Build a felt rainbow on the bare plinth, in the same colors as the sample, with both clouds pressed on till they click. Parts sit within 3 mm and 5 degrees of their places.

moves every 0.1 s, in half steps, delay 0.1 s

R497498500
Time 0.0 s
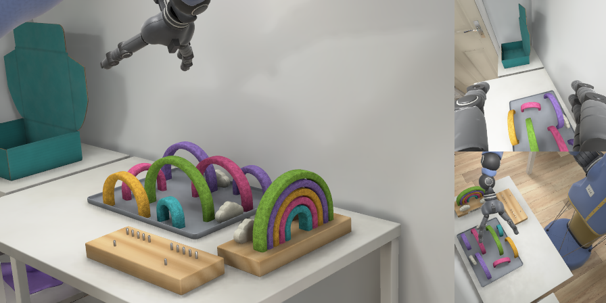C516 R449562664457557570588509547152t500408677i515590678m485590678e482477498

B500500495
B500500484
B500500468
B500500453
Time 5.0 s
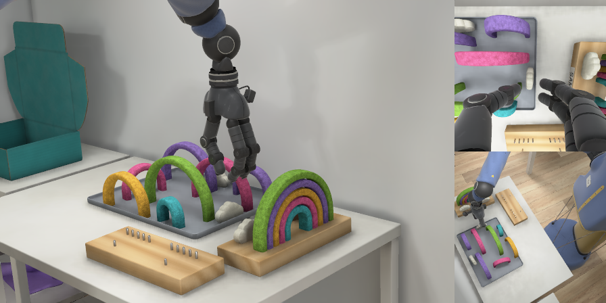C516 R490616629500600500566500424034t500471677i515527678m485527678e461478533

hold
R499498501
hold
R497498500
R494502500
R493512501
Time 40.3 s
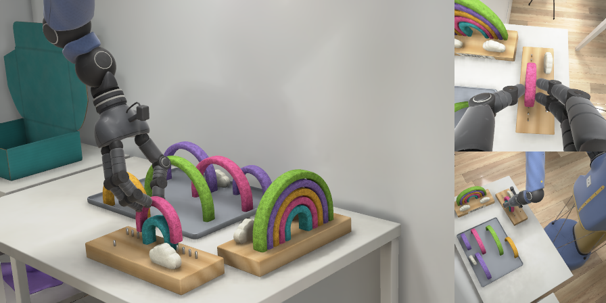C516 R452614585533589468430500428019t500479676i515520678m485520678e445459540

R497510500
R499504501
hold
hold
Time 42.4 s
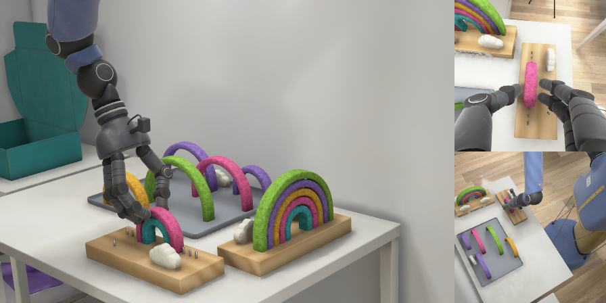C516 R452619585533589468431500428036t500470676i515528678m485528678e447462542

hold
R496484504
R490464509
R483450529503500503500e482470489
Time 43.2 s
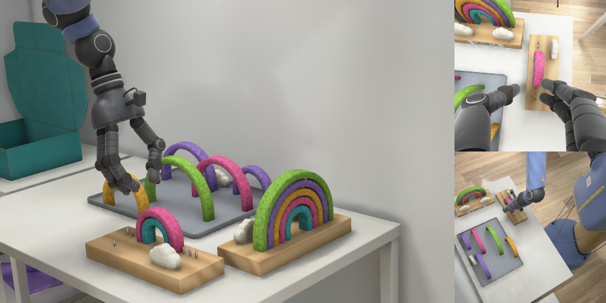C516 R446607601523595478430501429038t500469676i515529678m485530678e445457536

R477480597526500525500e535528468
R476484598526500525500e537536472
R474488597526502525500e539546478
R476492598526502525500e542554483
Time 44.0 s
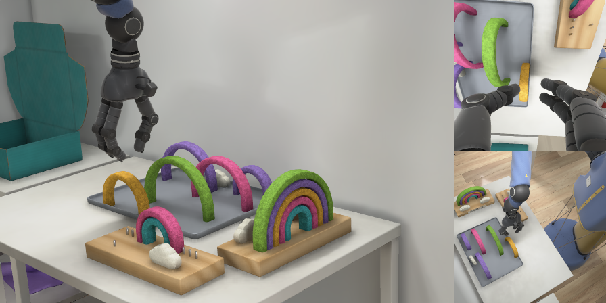C516 R435605643489599511429499430038t500469676i515529678m485530678e459475533

R483540540
R490536512
R494520503
R496506501
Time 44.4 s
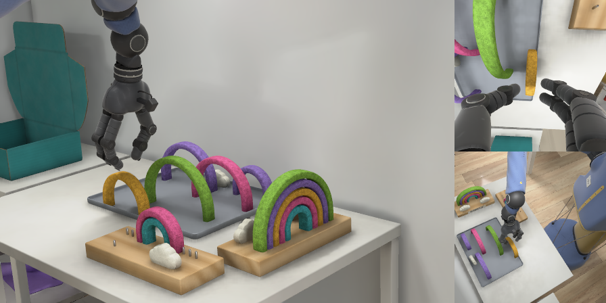C516 R433612648485598514429500430038t500469676i515529678m485530678e462482535

hold
hold
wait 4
R499498499
hold
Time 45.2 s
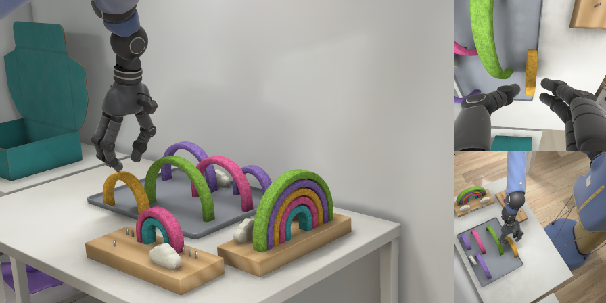C516 R433612648485598515429500430038t500469676i515529678m485530678e462482535

R499498501
hold
R497500503
R499506501
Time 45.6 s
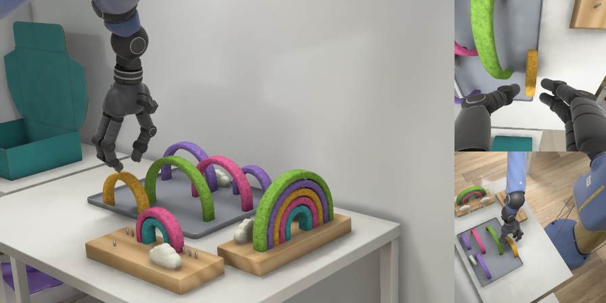C516 R433612648485598515429500430038t500469676i515529678m485530678e462482535

R499514501
R497524503
R494532505e504520516
R491530505
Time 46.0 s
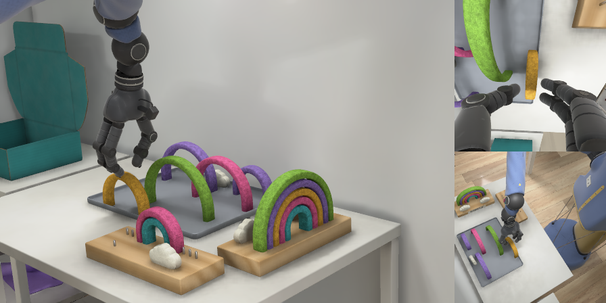C516 R433617648485598515429500430038t500469676i515529678m485530678e463485537

R493522504
R497514503
R497506503
hold
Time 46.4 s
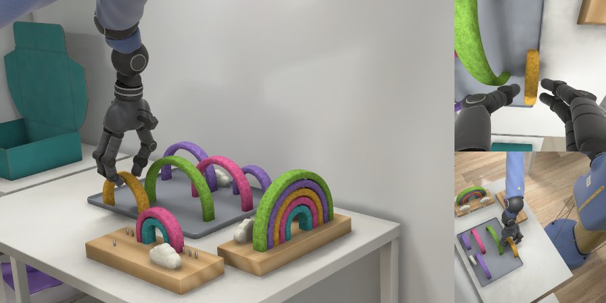C516 R433621649485598515429500430038t500469676i515529678m485530678e463487539

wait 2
Rt500504500i500495500m500495500
hold
Rt500504500m500495500
Rt500504500i500495500m500495500
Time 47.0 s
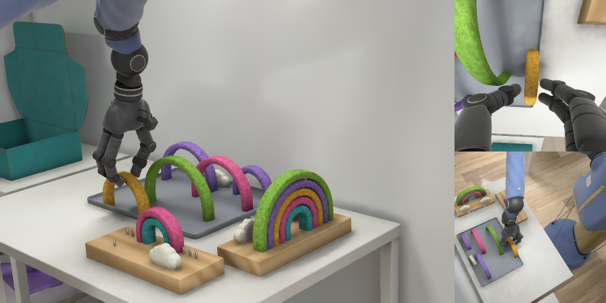C516 R433621649485598515429500430031t500472676i515526678m485526678e463487539

Rt500504500m500495500
Rt500504500i500495500m500495500
Rt500499500i500495500m500495500
Rt500501500i500499500m500499500
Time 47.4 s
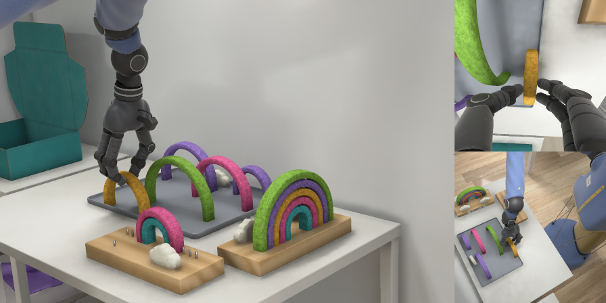C516 R433621649485598515429500430023t500476676i515522678m485521678e463487539

Rt500504499i500499499m500498499
Rt500507498i500498499m500497499
R499486499
R502460493i500496499m500495499
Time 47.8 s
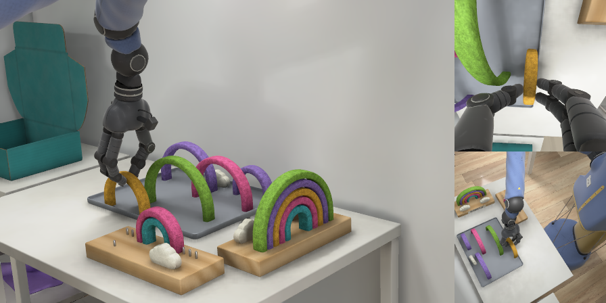C516 R433621649485598515429500430022t500477676i515521678m485521678e463487538

R507438475t500505499
R514426450i500496499m500495498
R520426430i500496499e499452419
R526432419e498454409
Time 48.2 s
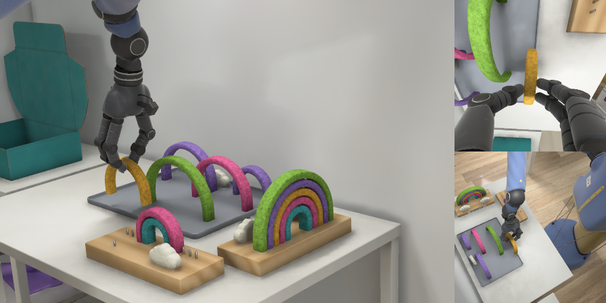C516 R435608641486598515428500430019t500478676i515520678m485519678e463477525

R531442412499498501500e500462405
R532450408e500470402
R531456407e497476399
R531462404e496482398
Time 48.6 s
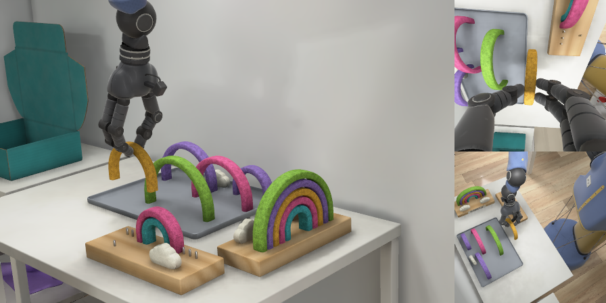C516 R442596622485598515429500429018t500478676i515519678m485519678e462470503

R533468402499498499500e493486398
R534474401e492490399
R533484400e490496400
R534490398e490502400
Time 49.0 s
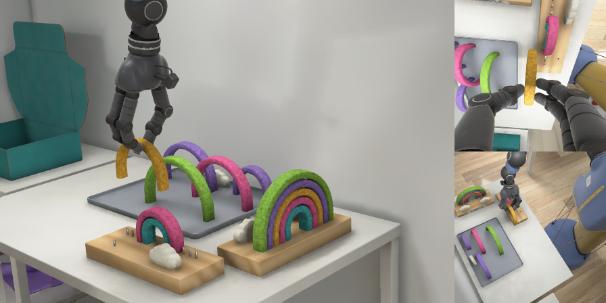C516 R450590601486598515430501429018t500479676i515519678m485519677e460467480

R533512405e495514412
R528538418499498501500e503526432
R518554443
R507554475
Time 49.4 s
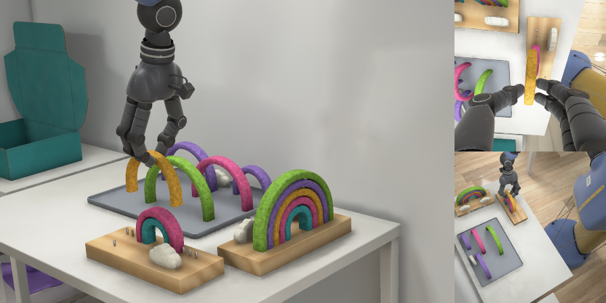C516 R457595581485598515430500428018t500479676i515519678m485519677e460472465

R499540496
R497522503
R496506501
hold
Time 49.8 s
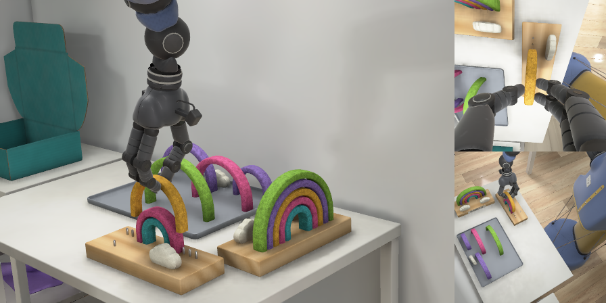C516 R457603580485598515430500428018t500479676i515519678m485519677e463475465

R499498501
Rt500505498i500497499
R499498501499500499500
hold
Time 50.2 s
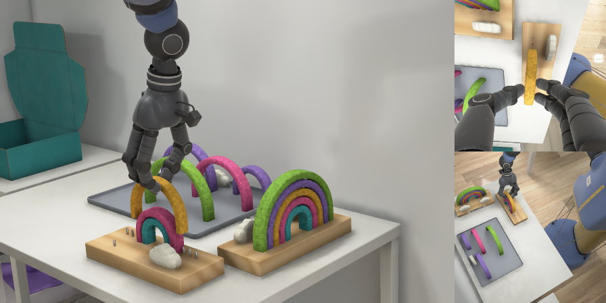C516 R457603580485598515430500428017t500479676i515519678m485519677e463475466

hold
hold
R496508501500498500500
R493520501499496501500
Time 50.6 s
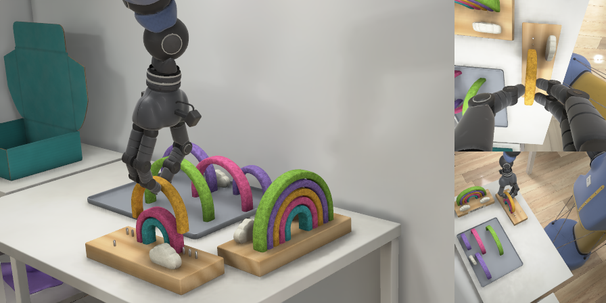C516 R457604580485598514431500428017t500479676i515519678m485519677e463475466

R494526500
R496526501
R496524501e507512507
R497522500e505510509
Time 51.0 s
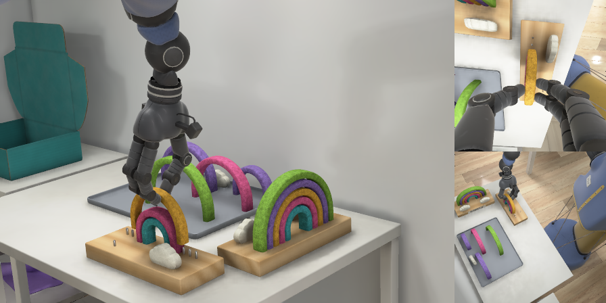C516 R457610579484598513432499427017t500479675i515519678m485519677e465478468

R499512501e506510503
R499506501e504510499
Re503508497
hold
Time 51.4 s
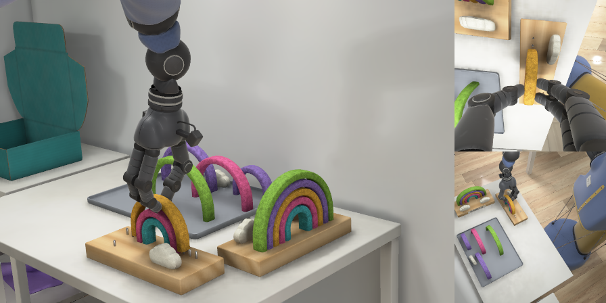C516 R457612580484598513432499427019t500479676i515520678m485519678e465479469

hold
hold
R497504500
R497512500
R499510501
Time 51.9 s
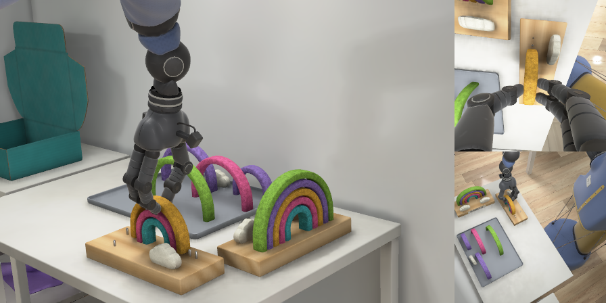C516 R457613579484598513432499427021t500477676i515521678m485521678e466480469

R499504501
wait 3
Rt500503499i500497499m500497499
R499500501t500500501i500499500m500499500
R499498501t500499500i500501500m500501500
Rt500497500i500503500m500503500
Rt500496499i500504500m500504500
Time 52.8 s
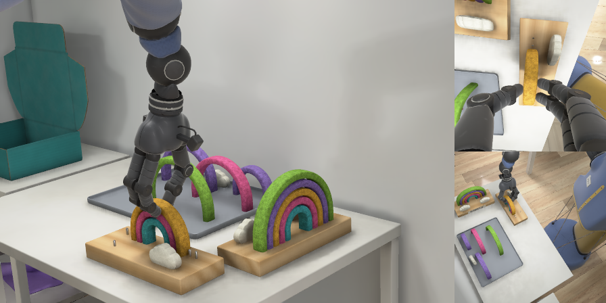C516 R457614579484598513432499427025t500475677i515523678m485522678e466480469

Rt500493500i500508500m500508500
Rt500495500i500506500
hold
hold
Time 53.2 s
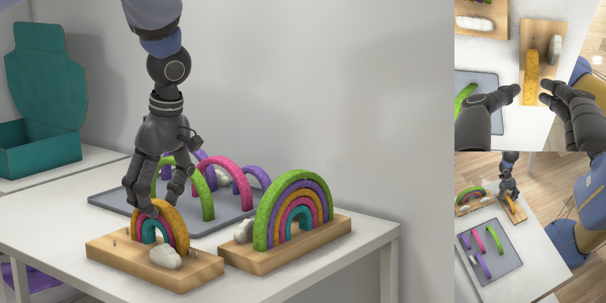C516 R457614579484598513432499427038t500469676i515530678m485530678e466480469

hold
R499484501
R500460500
R505440517
R512432551501500501500
